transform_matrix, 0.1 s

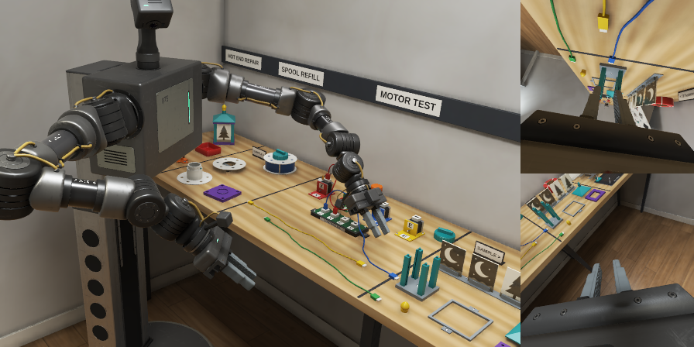R 508 -406 995, 74 20 -64, 26 -97 0, 22. L 733 64 918, 60 -45 -66, 60 80 0, 24. Base. Camera 814 -1277 1615, -29 88 -38, 94 33 3
right matrix: 0.621 0.256 0.741 0.508 0.165 -0.967 0.196 -0.406 0.766 0.000 -0.642 0.995; gripper: 0.022
left matrix: -0.527 0.602 0.600 0.733 0.396 0.798 -0.454 0.064 -0.752 -0.002 -0.659 0.918; gripper: 0.024
base: 0.000 0.000 0.000

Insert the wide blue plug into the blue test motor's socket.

right matrix: 0.620 0.256 0.741 0.508 0.165 -0.967 0.196 -0.406 0.767 0.000 -0.642 0.995
left matrix: -0.525 0.600 0.604 0.757 0.394 0.800 -0.452 0.047 -0.754 0.001 -0.657 0.884
base: 0.000 0.000 -0.001
